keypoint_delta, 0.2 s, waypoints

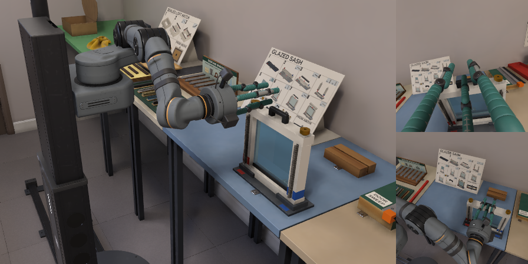R 203 435 1099, 87 1 50, 43 -50 -75, 40. Base. Camera 769, 1 45 89, 100 -1 0

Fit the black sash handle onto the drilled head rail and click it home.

R483485489485517528516482475 B500500500
